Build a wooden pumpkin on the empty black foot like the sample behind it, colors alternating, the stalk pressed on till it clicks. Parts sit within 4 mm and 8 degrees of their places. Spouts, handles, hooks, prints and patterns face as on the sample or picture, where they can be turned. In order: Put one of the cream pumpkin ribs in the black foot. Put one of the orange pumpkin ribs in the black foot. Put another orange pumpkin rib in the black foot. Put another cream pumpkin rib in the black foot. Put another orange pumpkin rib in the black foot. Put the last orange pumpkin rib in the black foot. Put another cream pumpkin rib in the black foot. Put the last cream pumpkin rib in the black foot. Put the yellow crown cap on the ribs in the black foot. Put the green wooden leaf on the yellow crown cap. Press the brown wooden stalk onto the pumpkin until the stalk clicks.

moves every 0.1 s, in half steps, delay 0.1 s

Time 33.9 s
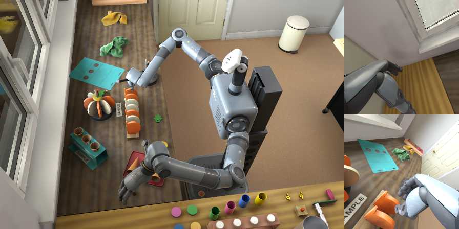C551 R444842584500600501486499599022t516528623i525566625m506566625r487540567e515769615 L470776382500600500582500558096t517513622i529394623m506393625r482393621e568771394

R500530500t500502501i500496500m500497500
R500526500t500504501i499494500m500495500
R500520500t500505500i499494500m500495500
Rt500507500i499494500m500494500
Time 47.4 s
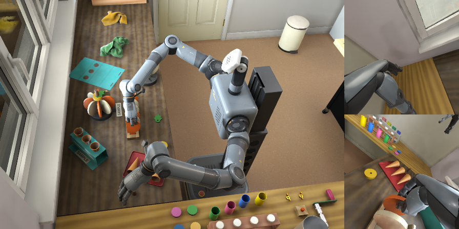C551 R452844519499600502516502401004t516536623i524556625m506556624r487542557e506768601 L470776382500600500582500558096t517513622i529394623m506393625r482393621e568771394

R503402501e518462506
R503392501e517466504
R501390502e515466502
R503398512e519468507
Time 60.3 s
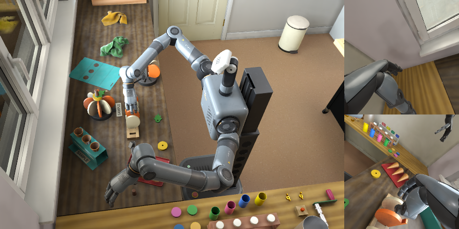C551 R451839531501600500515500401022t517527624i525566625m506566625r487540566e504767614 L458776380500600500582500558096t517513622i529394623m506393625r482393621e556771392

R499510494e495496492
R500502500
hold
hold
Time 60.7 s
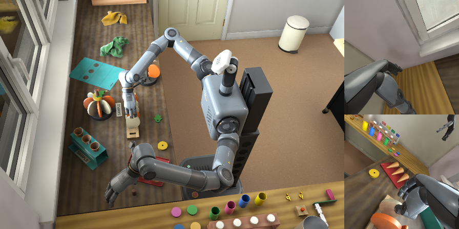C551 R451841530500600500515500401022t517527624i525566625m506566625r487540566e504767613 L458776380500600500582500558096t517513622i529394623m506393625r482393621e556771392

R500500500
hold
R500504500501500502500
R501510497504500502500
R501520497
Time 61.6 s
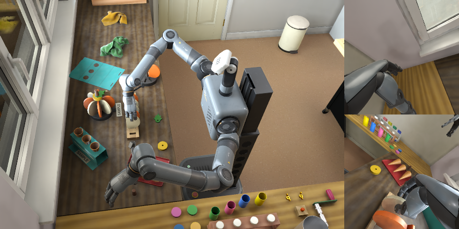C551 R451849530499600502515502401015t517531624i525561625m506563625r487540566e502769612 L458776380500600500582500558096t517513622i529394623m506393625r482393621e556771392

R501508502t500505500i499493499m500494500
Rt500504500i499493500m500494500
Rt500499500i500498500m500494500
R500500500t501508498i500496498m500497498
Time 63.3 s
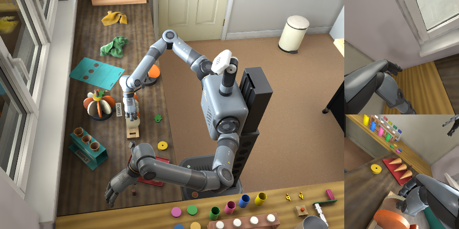C551 R451850530499600502515502401004t516536623i524556625m506556625r487542558e502770612 L458776380500600500582500558096t517513622i529394623m506393625r482393621e556771392

R501482502
R501462502
R501442502e511476503
R500420500e515466502
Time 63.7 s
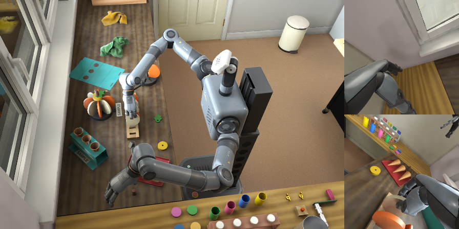C551 R451842530499600502515502401004t516536623i524557625m506557625r487542557e504767613 L458776380500600500582500558096t517513622i529394623m506393625r482393621e556771392

R500402500
R502392499502498499500
R502390503
R505400516500504500500e524474509
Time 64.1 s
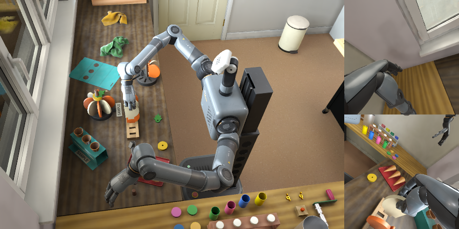C551 R451819530499600502515503401004t517536623i524557625m506557625r487542557e507761613 L458776380500600500582500558096t517513622i529394623m506393625r482393621e556771392

R510416531500510500500e533478519
R516444560500518500500e553490540
R522472588500528500500
R527492604499534498500
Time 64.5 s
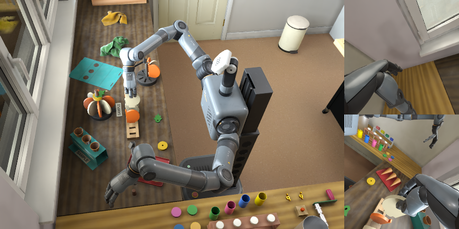C551 R454806542499600502501502400004t517536623i524557625m506557625r487542557e519758622 L458776379500600500582500558096t517513622i529394623m506393625r482393621e556771392

R528502610499534498500
R526512611502534499500
R528518610502536499500
R529524607500536500500
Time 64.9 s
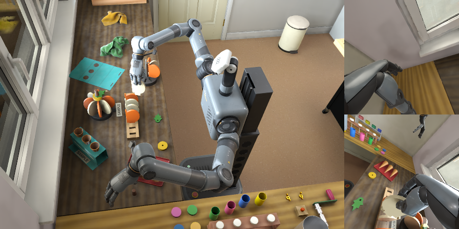C551 R462809570500600501471501404004t517536623i524557625m506557625r487542557e541765634 L458776380500600500582500558096t517513622i529394623m506393625r482393621e556771392

R526528606500536500500
R527532608502536499500
R527534608502536499500e589530506
R527538604500534500500e580530500
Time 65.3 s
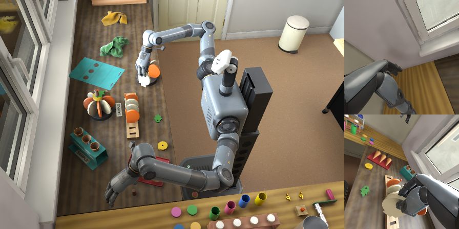C551 R467815591500600501448501414004t517536623i524557625m506557625r487542557e562772637 L458776380500600500582500558096t517513622i529394623m506393625r482393621e556771392

R525542600500534500500
R525550597500536500500
R524554596500536500500
R519558592500532500500
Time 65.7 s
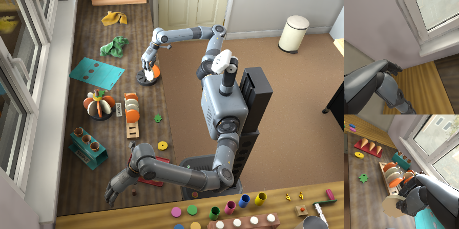C551 R473826612500600499427500431004t517536623i524557625m506557625r487542557e577775634 L458776380500600500582500558096t517513622i529394623m506393625r482393621e556771392

R512562584501528502500
R502562564503518501500e506504499
R494558544502510499500
R490542525
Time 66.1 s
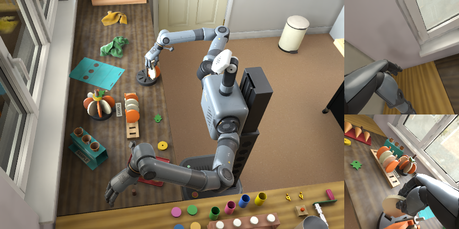C551 R475840627500600500418500443004t517536623i524557625m506557625r487542557e579775634 L458776380500600500582500558096t517513622i529394623m506393625r482393621e556771392

R493524511
R498510504
hold
Ri498478490m500483490r500501499
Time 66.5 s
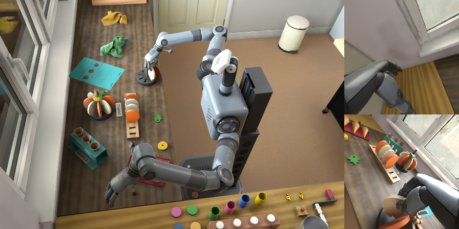C551 R474844629500600500418500443004t517536623i524557625m506557625r487542557e578775634 L458776380500600500582500558096t517513622i529394623m506393625r482393621e556771392

hold
hold
R498500501499500503500
R497502502
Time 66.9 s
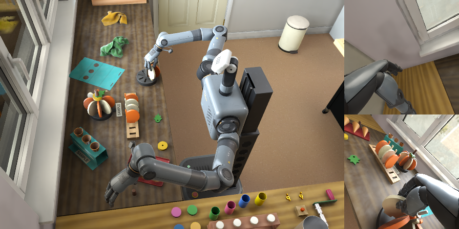C551 R474844629500600500418500443004t516536623i524556625m506556625r486543556e578775634 L458776380500600500582500558096t517513622i529394623m506393625r482393621e556771392

R496506505499500503500
R494508506499500503500
R495508503
R498508501501500502500
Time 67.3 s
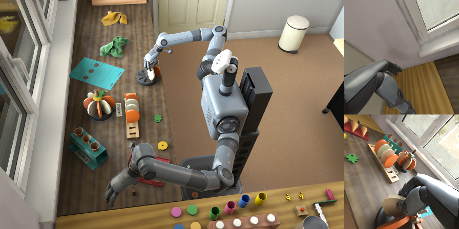C551 R473845630498600499418498443004t516536623i524556625m506556625r486543556e577775635 L458776380500600500582500558096t517513622i529394623m506393625r482393621e556771392

R500510500
R500510500
R500510500
R500510500
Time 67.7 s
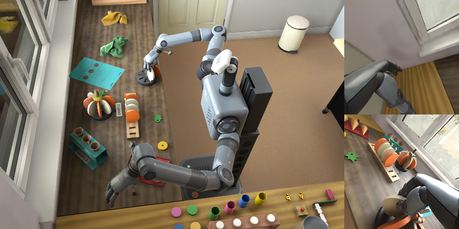C551 R473848630498600500418498443004t516536623i524556625m506556625r486543556e576775635 L458776380500600500582500558096t517513622i529394623m506393625r482393621e556771392

R500510500
R500510500
R501510502
R501508502
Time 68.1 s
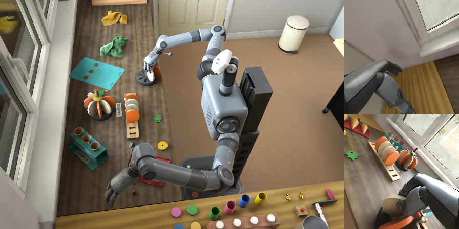C551 R473850630498600500418498443004t516536623i524556625m506556625r486543556e576775635 L458776380500600500582500558096t517513622i529394623m506393625r482393621e556771392

hold
R500502500
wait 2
Rt503518494i499489496m500491496
R500500500t500500501i500499500m500499500
Rt500499500i500501500m500501500
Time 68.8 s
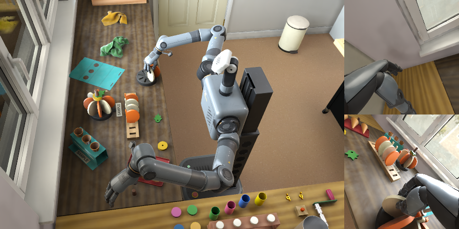C551 R473850630497600500418498443006t517534624i524557625m506557625r486543556e576775635 L458776380500600500582500558096t517513622i529394623m506393625r482393621e556771392

Rt500499500i500502500m500502500
Rt500499499i500502500m500502500
Rt500498499i500503499m500503499
Rt500494499i501507499m500506499r500498504
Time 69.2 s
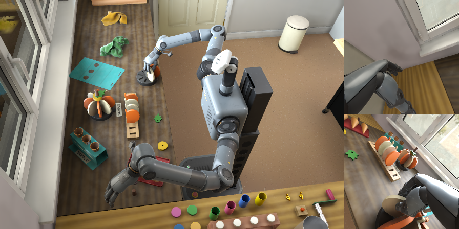C551 R473850630498600500418498443011t516532623i525559625m506560625r486543556e576775635 L458776380500600500582500558096t517513622i529394623m506393625r482393621e556771392

Rt500495500r500497506
Rt500498500i500504500r500498507
R500494500r500499506
R500484500r500500504
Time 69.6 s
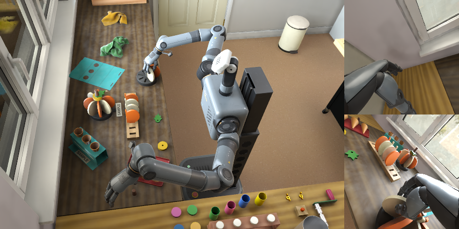C551 R473850630497600500418498443020t516528623i525565624m506565624r487540564e576775635 L458776380500600500582500558096t517513622i529394623m506393625r482393621e556771392

R502470499
R502458499r500500501
R500444500r500500501
R500434500
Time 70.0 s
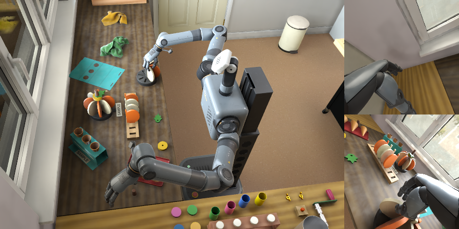C551 R473841630497600500418498443020t516529623i525565624m506565624r487540566e578775634 L458776380500600500582500558096t517513622i529394623m506393625r482393621e556771392

R502428499e512508497
R502422499
R502424499
R500428500
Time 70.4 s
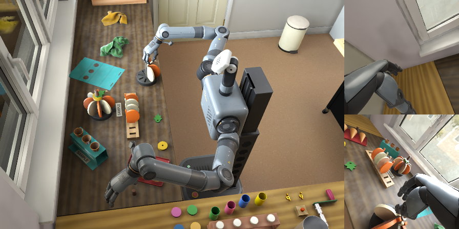C551 R473824630497600500418498443020t516529623i525565624m506565624r487540567e580776634 L458776380500600500582500558096t517513622i529394623m506393625r482393621e556771392

R500444500
R500464500
R500484500
hold
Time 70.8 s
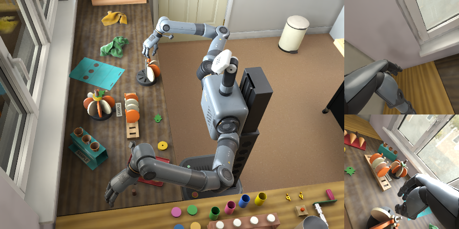C551 R473815630497600500418498443020t516529623i525565624m506565624r487540567e580775634 L458776380500600500582500558096t517513622i529394623m506393625r482393621e556771392

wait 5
R500502500
hold
hold
hold
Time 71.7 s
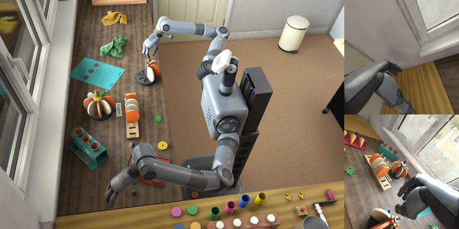C551 R473816630497600500418498443020t516529623i525565624m506565624r487540567e579775634 L458776380500600500582500558096t517513622i529394623m506393625r482393621e556771392

B500500496
B500500483
B500500464
R502500503 L498500504 B500500448
L495498508 B500500443
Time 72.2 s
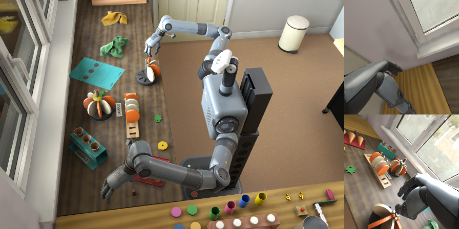C551 R484815639498600500413498451020t516529623i525565624m506565624r487540567e590775634 L446776392500600500587500550096t517513622i529394623m506393625r482393621e545771395

B500500449
B500500463
L503502493 B500500482
hold
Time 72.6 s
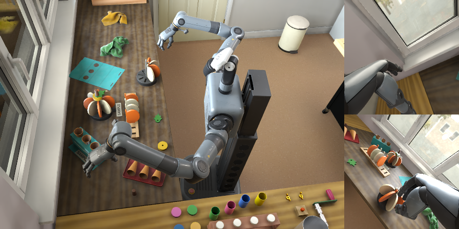C551 R499816652497600500408498462020t516529623i525565624m506565624r487540567e605775633 L432776411500600500592500539096t517513622i529394623m506393625r482393621e530771401

R497498495500500500500 L503500493
hold
hold
hold
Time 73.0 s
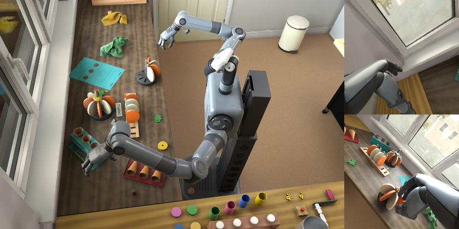C551 R498815651497600500408498462020t516529623i525565624m506565624r487540567e604775633 L433776409500600500592500540096t517513622i529394623m506393625r482393621e531771401

hold
hold
R500490500
R499478498
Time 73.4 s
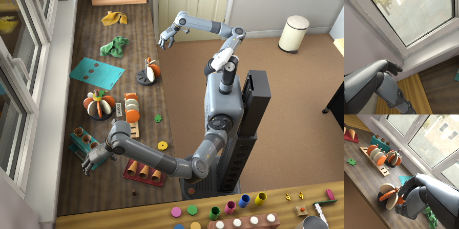C551 R498815651497600500408498462020t516529623i525565624m506565624r487540567e604775633 L433776409500600500592500540096t517513622i529394623m506393625r482393621e531771401

R495466489500496500500
R491462475500490500500
R480480449500482500500
R467502424500476500500
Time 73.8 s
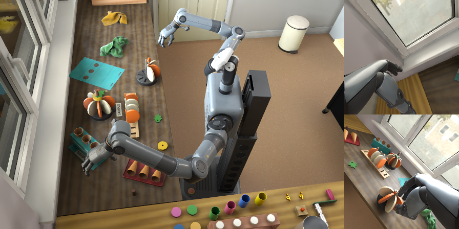C551 R496808647497600500410497457020t516529623i525565624m506565624r487540567e601774634 L433776410500600500592500539096t517513622i529394623m506393625r482393621e531771401

R459516408499470498500
R455524401499466498500 L499500498
R454530399500464500500
R457530400500464500500 L502500499
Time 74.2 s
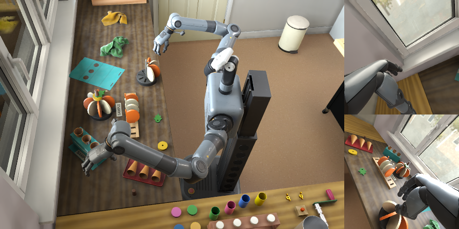C551 R486813624498600500425498434020t516529623i525565624m506565624r487540567e591771638 L432776409500600500592500539096t517513622i529394623m506393625r482393621e531771401

R459528400500466500500
R458528399500466500500t500499500m500501500
R457528400500466500500
R457528400498466501500
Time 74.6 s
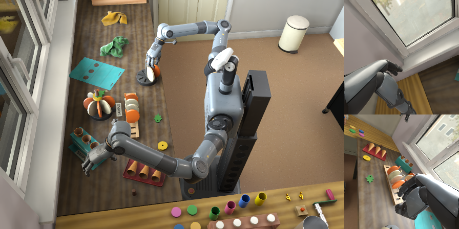C551 R476819601499600500445500416021t516528623i525565624m506566624r487540567e574767641 L433776409500600500592500539096t517513622i529394623m506393625r482393621e531771401

R457528400497466499500
R457528400500466500500i500501500
R456528398500466500500e392482478
R458528399498466501500e392484466
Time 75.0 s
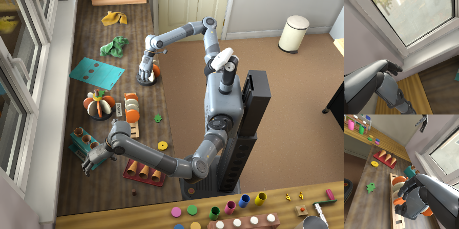C551 R467825582500600500466500406021t516528623i525566624m506566624r487540567e550764639 L433776409500600500592500539096t517513622i529394623m506393625r482393621e531771401

R457526400498466501500
R458526399500466500500
R458528399500466500500
R459528403499468503500e403516435
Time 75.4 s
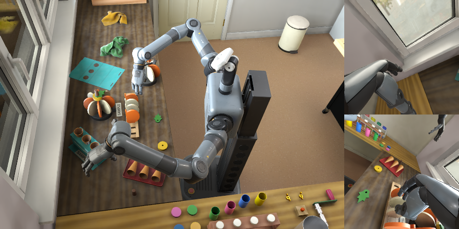C551 R456832557501600500496500400022t516528623i525566624m506566624r487540567e526764628 L433776409500600500592500539096t517513622i529394623m506393625r482393621e531771401

R464530412499472503500e418518436
R472532428498476501500e436520443
R484528458498486501500e461518463 L501498502
R492522484500494500500e483514484 L499498503
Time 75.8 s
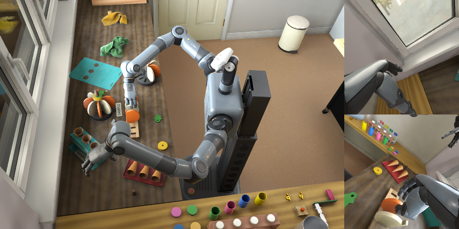C551 R450838542501600500513500401022t516528623i525566624m506566624r487540567e511768615 L433776409500600500592500539096t517513622i529394623m506393625r482393621e531771401

R498510497
hold
hold
hold
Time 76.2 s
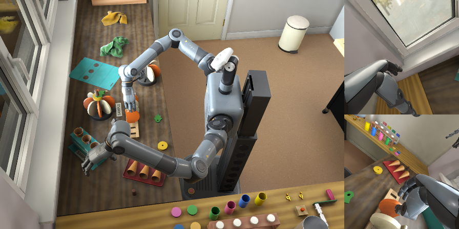C551 R449840541501600500514500401022t516528623i525566624m506566624r487540567e511769615 L432776409500600500592500539096t517513622i529394623m506393625r482393621e531771401

R502508499501498502500 L502500499
R503516501502498503500
R503528501501498502500
R501538502501498502500t501501500i500498500m500498500
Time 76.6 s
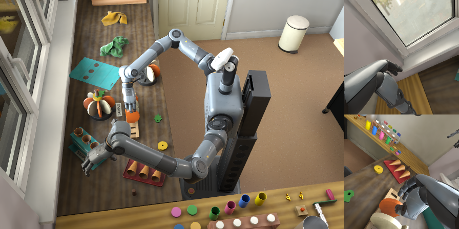C551 R450843541499600501515501401022t516528623i525566624m506566624r487540567e510771615 L433776409500600500592500539096t517513622i529394623m506393625r482393621e531771401

R500536500t501503500i500496500m500496500
R500526500i500496500m500496500
R500512500t500503500i500495500m500496500
Ri500495500m500496500
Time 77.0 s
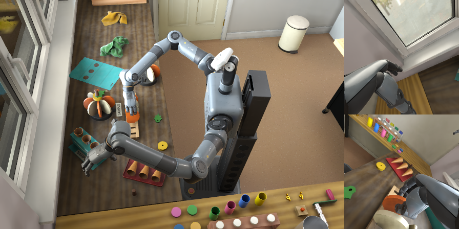C551 R450850541499600501516502401014t517531623i525562625m506561624r487540567e509773614 L432776409500600500592500539096t517513622i529394623m506393625r482393621e531771401

Rt500502501i500495500m500496500
R500500500t500502501i500495500m500496500
Rt500504500i500495500m500496500
Rt500501500i500499500m500495500
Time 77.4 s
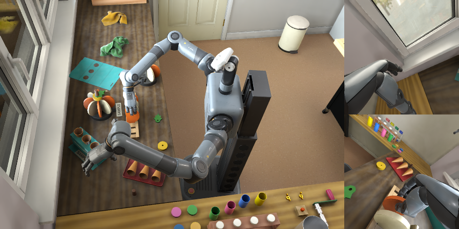C551 R450850541499600501516502401009t517532624i524557625m506557624r487540567e509773614 L433776409500600500592500539096t517513622i529394623m506393625r482393621e531771401

Rt500508498i500496499m500498499
Rt502522492i499490495m500492495r500500498
Rt504534485i499483493m500487492r500500497
R500494500t505536482i498481491m500484491r500500497
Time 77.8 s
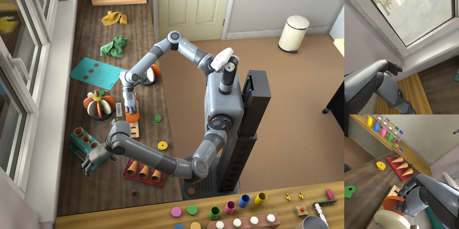C551 R450850541499600501516502401005t517534623i524556625m506556624r487540566e509773614 L433776409500600500592500539096t517513622i529394623m506393625r482393621e531771401

R500482500r500500497
R501464502r500500497e504480500
R501448502r500500497e510470501
R501426502r500500497 L501500502
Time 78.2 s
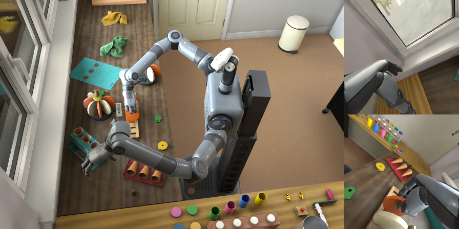C551 R449844541499600501516502401004t516535623i524556625m506556624r487540562e510770615 L432776409500600500592500539096t517513622i529394623m506393625r482393621e531771401

R501408502
R502396499t506534483i498480491m500483491r500501497e513464499 L502500499
R502392499e513460494
R501398506502504499500e516464499
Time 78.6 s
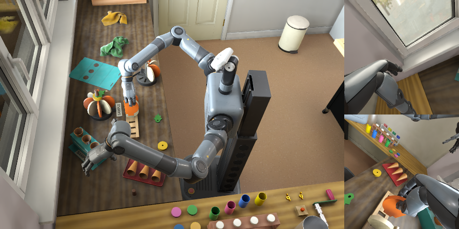C551 R449824541498600501516502401004t516535623i524556625m506556624r487541558e514762615 L433776409500600500592500539096t517513622i529394623m506393625r482393621e531771401

R503410520502510499500r500501499e521470508
R505438546499524498500e540478530
R508464570499540498500e560482547
R511484590500550500500 L499498506
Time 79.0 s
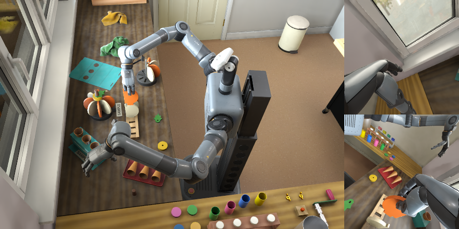C551 R450807548499600502502502400004t517535623i524556625m506556624r487542557e523756621 L433776409500600500592500540096t517513622i529394623m506393625r482393621e531771401

R513496600500556500500
R511508601499558498500
R509518598499558498500
R510524595502558499500 L502500496
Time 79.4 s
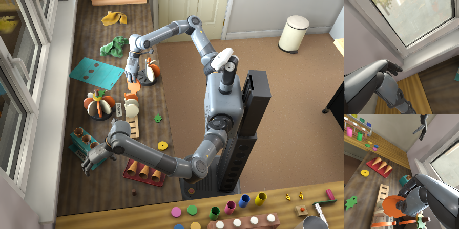C551 R453808572500600501454501411004t517535623i524556625m506556624r487542557e541758634 L432776410500600500592500539096t517513622i529394623m506393625r482393621e531771401

R511528594502558499500
R511532594500560500500
R510534595500560500500
R510538592500558500500
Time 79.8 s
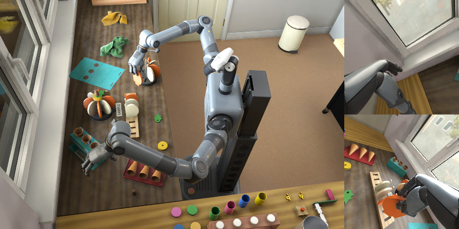C551 R456814591500600501423501436004t517535623i524556625m506556624r487542557e558763640 L433776409500600500592500539096t517513622i529394623m506393625r482393621e531771401

R509544591500558500500
R509550586500558500500
R510556584500558500500 L500500500
R509560579500558500500
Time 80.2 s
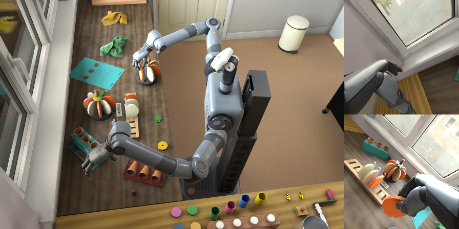C551 R458826613500600500402500481004t517535623i524556625m506556624r487542557e569767642 L433776409500600500592500539096t517513622i529394623m506393625r482393621e531771401

R508564570500556500500
R506564551500546500500
R503560531500534500500
R501544513500518500500
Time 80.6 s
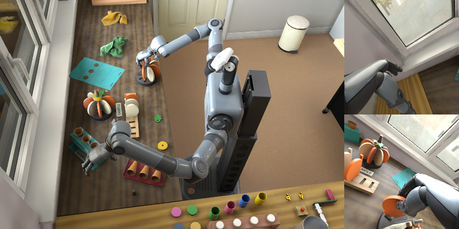C551 R460838624500600500401500514004t517535623i524556625m506556624r487542557e570769642 L433776409500600500592500539096t517513622i529394623m506393625r482393621e531771401

R500526504500506500500
R501512502
hold
hold
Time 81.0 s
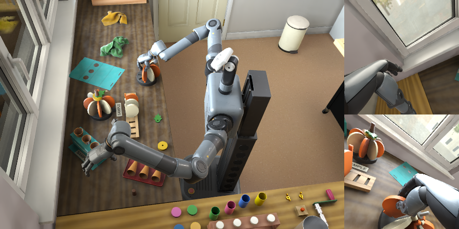C551 R460843625500600500402500519004t517535623i524556625m506556624r487542557e569769642 L433776409500600500592500539096t517513622i529394623m506393625r482393621e531771401

hold
R501502502503500501500
R500504504
R501506506504500502500
